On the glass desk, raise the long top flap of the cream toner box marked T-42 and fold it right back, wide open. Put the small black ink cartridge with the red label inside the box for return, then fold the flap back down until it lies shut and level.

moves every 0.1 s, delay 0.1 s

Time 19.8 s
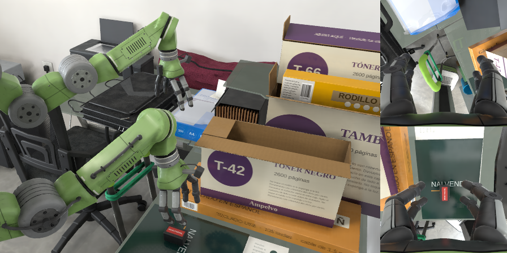C532 R492676421526596489460500408071t518457647i518544646m482543646r482456646e416641386 L481650529508600499562495421126t518574647i518426647m482426647r482574647e412611494

R499516500e501517501 L499516499e502517501
R499516499e501517501 L499516499e502517501
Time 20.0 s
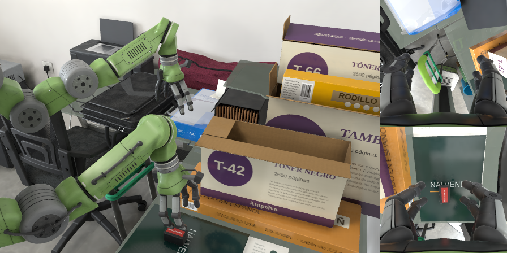C532 R492679421526596489460500408071t518457647i518544646m482543646r482456646e416645386 L481653529508600499562495421126t518574647i518426647m482426647r482574647e412615494

R499515499e501516501 L499515499e501516501
R499511499e503514502 L499511499e502513501
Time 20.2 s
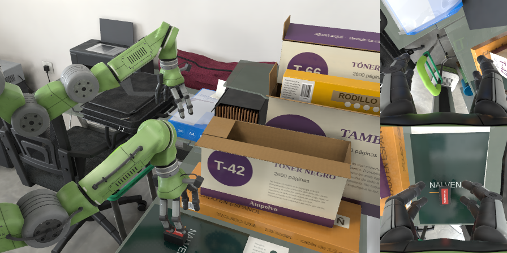C532 R492682421526596489460500408071t518457647i518544646m482543646r482456646e416648386 L481656529508600499562495421126t518574647i518426647m482426647r482574647e413618494

R499505499e503509502 L499505499e502508502
Re502503501 Le501502501
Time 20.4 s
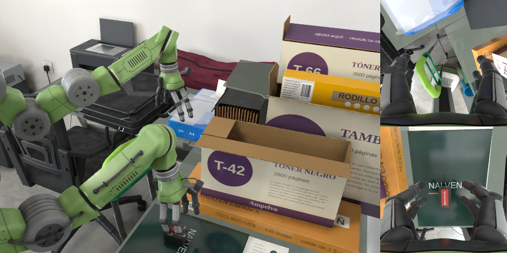C532 R492684421526596489460500408071t518457647i518544646m482543646r482456646e416650386 L481658529508600499562495421126t518574647i518426647m482426647r482574647e413620494

Re502500501 Le502500501
hold
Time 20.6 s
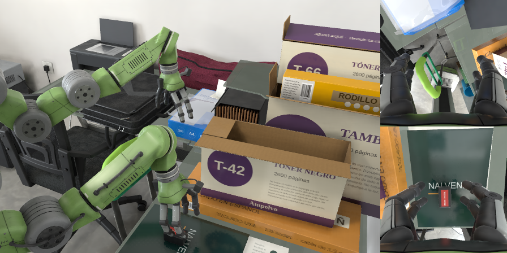C532 R492684421526596489460500408071t518457647i518544646m482543646r482456646e416650386 L482658529508600499562495421126t518574647i518426647m482426647r482574647e413620494

hold
L499499500
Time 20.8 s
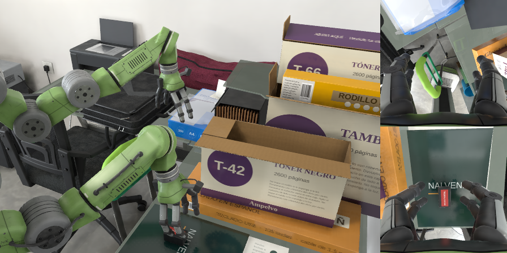C532 R492684421526596489460500408071t518457647i518544646m482543646r482456646e416650386 L481658529508600499562495421126t518574647i518426647m482426647r482574647e413620494

R499504500
R498512499
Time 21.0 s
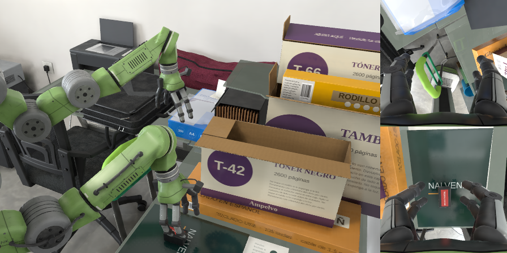C532 R492684421526596489460500408071t518457647i518544646m482543646r482456646e416651386 L481658529508600499562495421126t518574647i518426647m482426647r482574647e413620494

R498517499
R498519498
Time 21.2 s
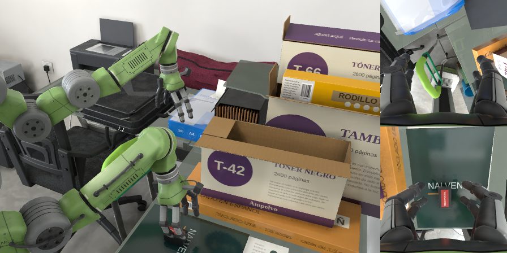C532 R492688421526596489460500408071t518457647i518544646m482543646r482456646e415653386 L481658529508600499562495421126t518574647i518426647m482426647r482574647e413620494

R498516499
R498510499
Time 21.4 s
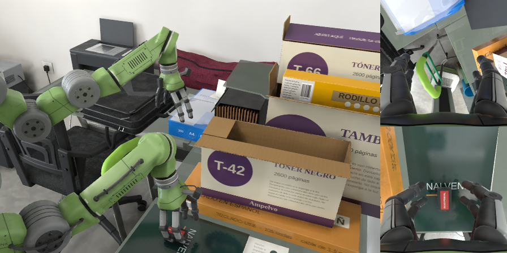C532 R491692420526596489460500408071t518457647i518544646m482543646r482456646e415655385 L481658529508600499562495421126t518574647i518426647m482426647r482574647e413620494

hold
hold
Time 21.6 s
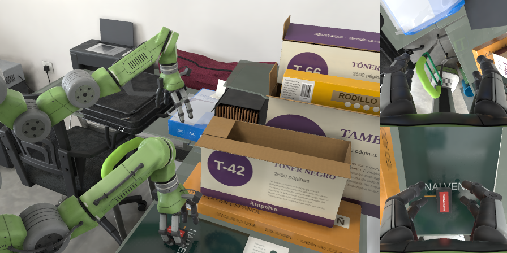C532 R491693420526596489460500408071t518457647i518544646m482543646r482456646e414655385 L481658529508600499562495421126t518574647i518426647m482426647r482574647e413620494

R500500499
hold
hold
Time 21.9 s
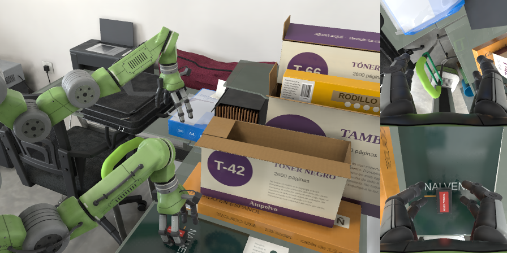C532 R491693420526596489460500408071t518457647i518544646m482543646r482456646e414655385 L481658529508600499562495421126t518574647i518426647m482426647r482574647e413620494

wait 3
R500500500
hold
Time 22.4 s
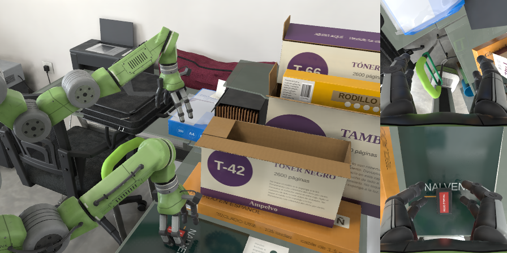C532 R491693420526596489460500408071t518457647i518544646m482543646r482456646e414655385 L481658529508600499562495421126t518574647i518426647m482426647r482574647e413620494

hold
hold
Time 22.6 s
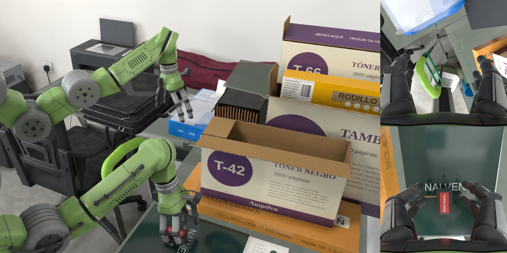C532 R492694421526596489460500408071t518457647i518544646m482543646r482456646e414655385 L481658529508600499562495421126t518574647i518426647m482426647r482574647e413620494

Rt500504502i500499501m500499501r500502502
Rt500523505i500492505m500492505r500510506
Rt500546502i500479508m500479509r500522509
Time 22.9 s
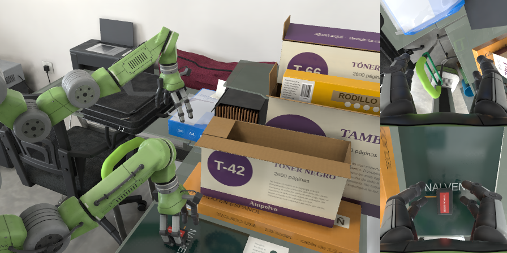C532 R492694421526596489460500408063t518464649i518542648m482542648r482458649e414655385 L481658529508600499562495421126t518574647i518426647m482426647r482574647e413620494

Rt500563491i500471507m500472508r500529507
Rt500560479i500476504m500476504r500527503
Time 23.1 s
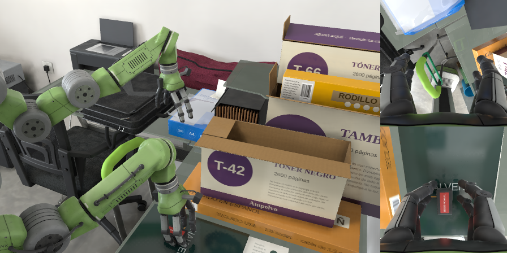C532 R492694421526596489460500408010t518502650i518528655m482529655r482472655e414655385 L481658529508600499562495421126t518574647i518426647m482426647r482574647e413620494

Rt500538481
Rt500521486i500488500r500515499
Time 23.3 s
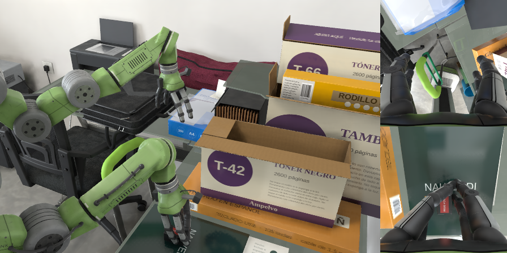C532 R492693421526596489460500408000t518522644i518531657m482525657r482477657e414655385 L481658529508600499562495421126t518574647i518426647m482426647r482574647e413620494

R499500499500500501500t500518486i500485500m500488499r500516498
Rt500516487i500484500m500486498r500515498
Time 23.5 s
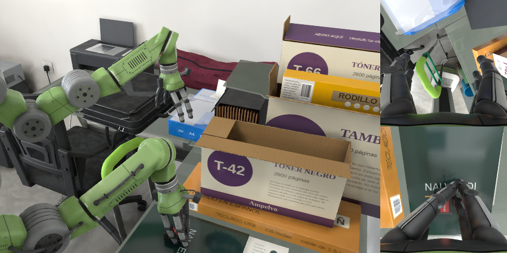C532 R491693421525596489460500408000t518524643i518534658m482525658r482478658e415655385 L481658529508600499562495421126t518574647i518426647m482426647r482574647e413620494

R500491498500500500500t500515487i500485500m500484498
R502473498i500488500m500483498r500517497
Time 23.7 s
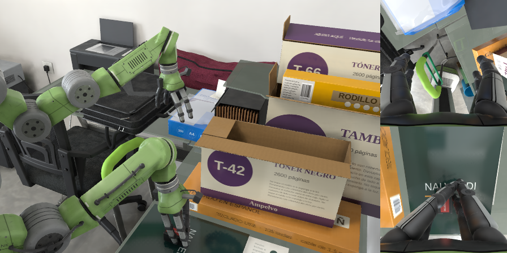C532 R492692420525596489460500408000t518522644i518533658m482525658r482478658e415655386 L481659529508600499562495421126t518574647i518426647m482426647r482574647e413621494

R504457498501500499500t500516485i500480499m500481497r500519496e512486506
R505450498502500498500t500515486m500477496r500521496e514487506
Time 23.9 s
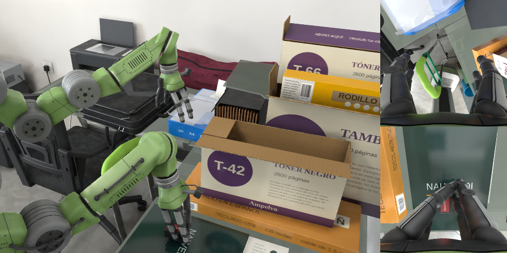C532 R493684420526596489460501408000t518523643i518533658m482526658r482479658e417651386 L481658529508600499562495421126t518574647i518426647m482426647r482574647e413621494

R507449498505500497500t500516484i500480499m500474495e514488505
R509448498507500495500i500482499m500473494r500521495e514486503
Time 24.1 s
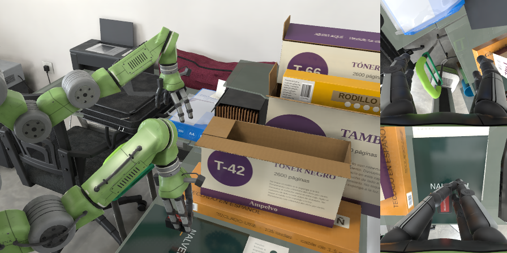C532 R494673420528596493460505408000t518521643i518532658m482524658r482478658e419649387 L481658529508600499562495421126t518574647i518426647m482426647r482574647e413621494

R511448498508499494500t500514486i500483499m500471494r500525494e513487503
R511447498509499493500t500517484i500484499m500470493r500526494e514485502
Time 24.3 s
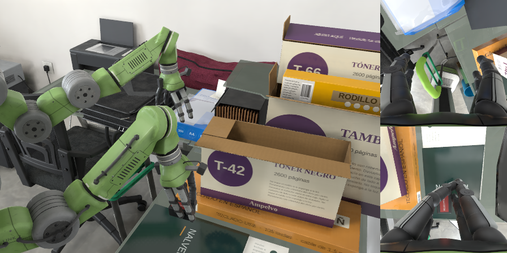C532 R497662420532595498461512409000t518520643i518531658m482523658r482477658e422646388 L481658529508600499562495421126t518574647i518426647m482426647r482574647e413621494

R512447497510500492500t500518482m500469492r500531492
R512447497511500492500t500514486i500486499m500466491r500532491
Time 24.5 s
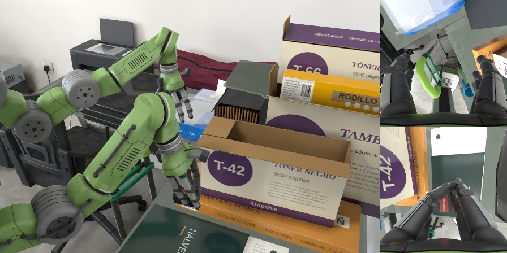C532 R499651420537593505462520410000t518520643i518531658m482523658r482477658e424643388 L481658529508600499562495421126t518574647i518426647m482426647r482574647e413621494

R512447497511499492500t500513486m500464490r500534490
R512447498511499492500t500513485m500463489r500536489e519482501
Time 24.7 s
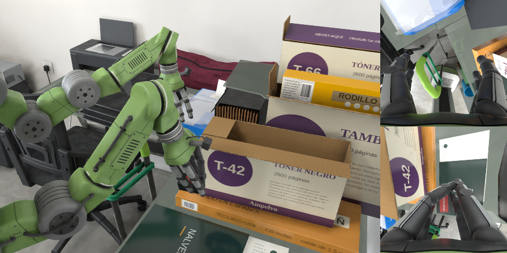C532 R502640419542590513464530412000t518518643i518529658m482523658r482477657e427639388 L481658529508600499562495421126t518574647i518426647m482426647r482574647e413621494

R513449501510499492500t500515484i500492500m500461488r500539488e523483504
R516451507508500492500i500492500m500459487r500541487e525483507
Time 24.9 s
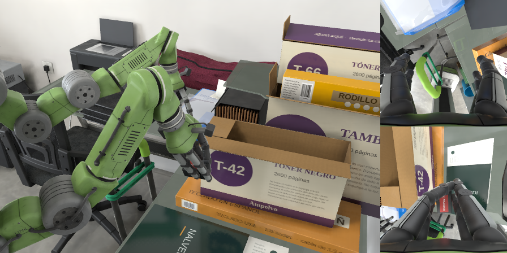C532 R505629420547586519466538414000t518517642i518528658m482523658r482477657e431635388 L481658529508600499562495421126t518574647i518426647m482426647r482574647e413621494

R520460517504501492500t500517484i500490499m500458486r500543486e525483515
R524472528500502492500i500493500m500456485r500544485e523486523
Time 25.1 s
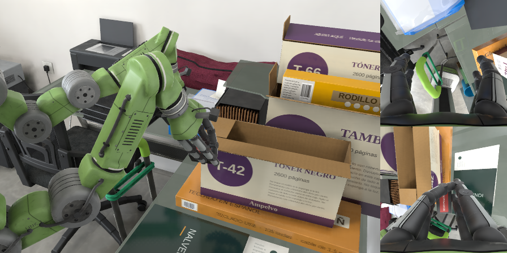C532 R511619424553582522468543415000t518519640i518529658m482522658r482477657e437631391 L481658529508600499562495421126t518574647i518426647m482426647r482574647e413621494

R526484537497503492500i500495500m500455484r500546484e519490529
R526493542495503493500t500514487i500495500m500453483r500547483e516492533
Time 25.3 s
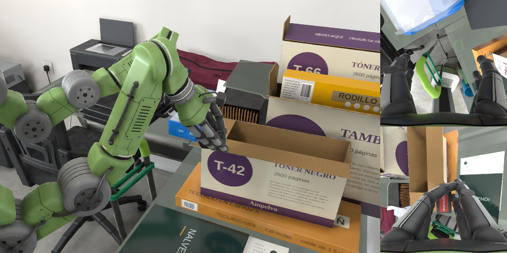C532 R516617430556581519468542415000t518521639i518532658m482522658r482477657e440628397 L481658529508600499562495421126t518574647i518426647m482426647r482574647e413621494

R525499543493503494500t500513488i500496500m500452482r500549482e514494534
R525503540493503494500t500512489i500485499m500451481r500550481e512495532
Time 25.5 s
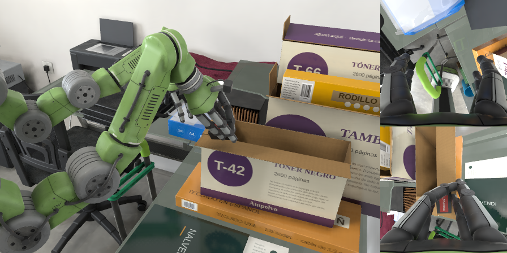C532 R522616439559580514468539414000t518521639i518533658m482522658r482477657e443626404 L481658529508600499562495421126t518574647i518426647m482426647r482574647e413621494

R524505536494502495500m500450480r500551480
R523507533495502495500t500512489r500553479
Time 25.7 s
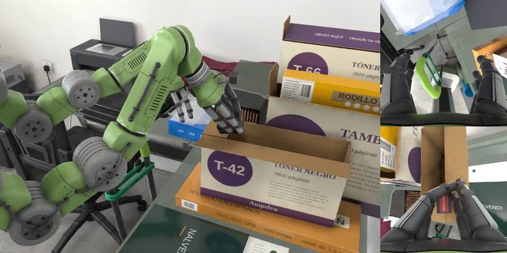C532 R527617447561578509467535412000t518519640i518532658m482522658r482477657e446624410 L481658529508600499562495421126t518574647i518426647m482426647r482574647e413621494

R518507525496501496500t500513489i500492500r500554478
R511505516498501497500i500487499
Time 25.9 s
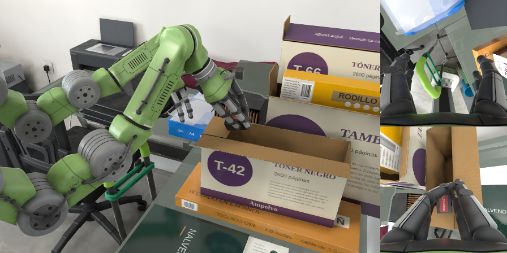C532 R531619453563577505467533412000t518519641i518531658m482522658r482477657e447622414 L481659529508600499562495421126t518574647i518426647m482426647r482574647e412621494

R504502507t500513490i500492500
R500501502t500514488i500486499
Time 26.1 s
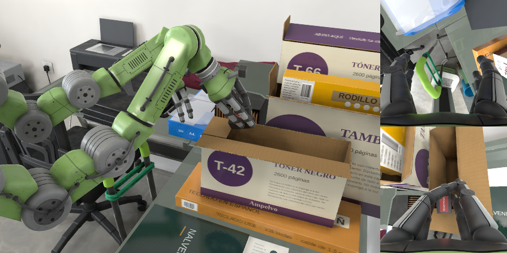C532 R533619455564577504467533412000t518522639i518532658m482523658r482477657e448622415 L481659530508600499562495421126t518574647i518426647m482426647r482574647e412621494

R499501499500499499500t500510491i500486498
Rt500510492
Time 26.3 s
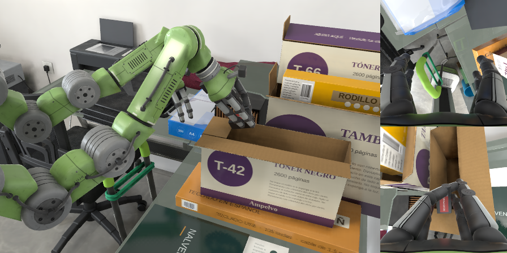C532 R533619455564576505467533411000t518522639i518532658m482523658r482477657e448623415 L481658529508600499562495421126t518574647i518426647m482426647r482574647e412621494

Rt500511491
R499499499
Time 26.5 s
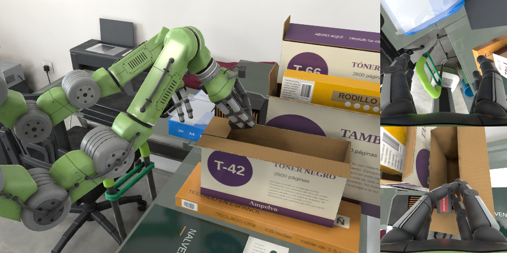C532 R533619455565576505468533411000t518524638i518531657m482523658r482477657e448623415 L481658529508600499562495421126t518574647i518426647m482426647r482574647e413621494

R502505501t500508493i500486499
R506515504499500500500t500509492i500485499
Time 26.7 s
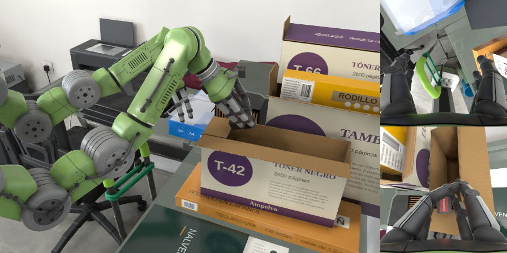C532 R533620455565576505468533411000t518524638i518532657m482523658r482477657e448623415 L481658529508600499562495421126t518574647i518426647m482426647r482574647e413621494

R510523507498499500500t500508492
R512526508498498500500t500510490i500485499
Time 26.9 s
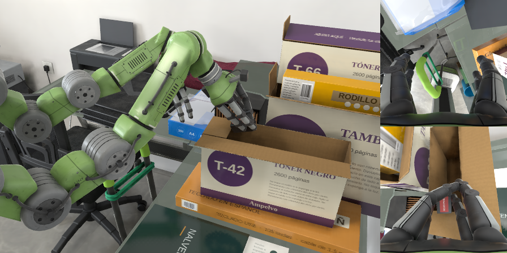C532 R536625457564576504468531411000t518524638i518532657m482523658r482477657e448625416 L481658529508600499562495421126t518574647i518426647m482426647r482574647e413621494

R511526507497498501500t500510491i500486499
R509525504495498502500
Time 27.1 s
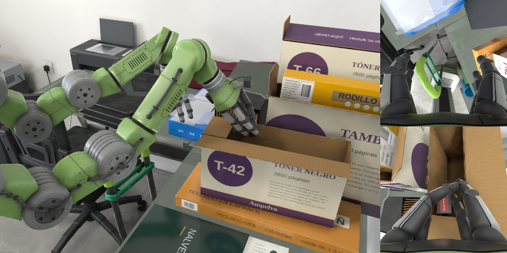C532 R538631458564577503469529410000t518524638i518532657m482523658r482477657e449627416 L481659529508600499562495421126t518574647i518426647m482426647r482574647e413621494

R508525503495498503500t500508493
R507526502494498505500t500509492
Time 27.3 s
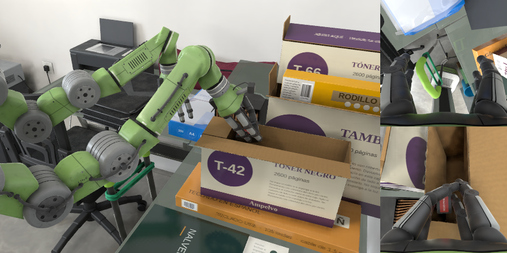C532 R540637459562579500469525408000t518524638i518532657m482523658r482477657e450627417 L481658529508600499562495421126t518574647i518426647m482426647r482574647e413621494

R508524500494499506500t500508493i500486498
R510522498494500506500t500509492
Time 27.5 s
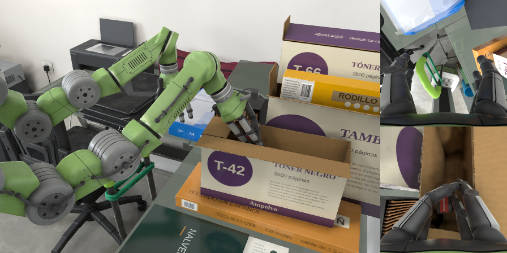C532 R542642460558581497469519407000t518524638i518531657m482523658r482477657e452626418 L481658529508600499562495421126t518574647i518426647m482426647r482574647e412621494

R512520497495501506500t500508493i500486498
R512519496495501507500t500508493i500484498
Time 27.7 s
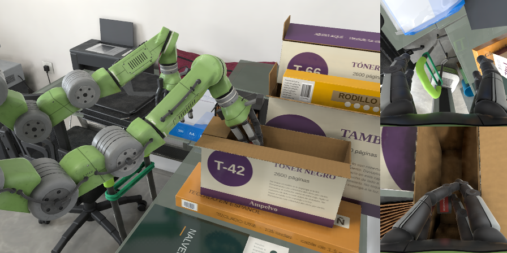C532 R545647459554584493468513406000t518524638i518531657m482523658r482477657e454623419 L481658529508600499562495421126t518574647i518426647m482426647r482574647e412621494

R512518494495501506500t500509492i500486499
R512517492496501504500i500483498
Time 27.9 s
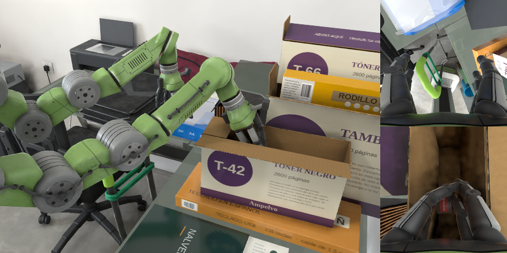C532 R547651458550586489466508406000t518524638i518531657m482523658r482477657e457619420 L481658529508600499562495421126t518574647i518426647m482426647r482574647e412621494

R512517492497501502500t500508492i500486500
R512517493497501500500t500509491i500483499
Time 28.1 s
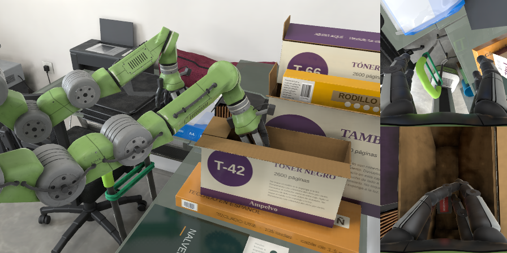C532 R550655457548587486465504406000t518524638i518531657m482523658r482477657e459616420 L481658529508600499562495421126t518574647i518426647m482426647r482574647e412621494

R511518493498500500500i500486500
R509520494499499500500t500512489i500486499
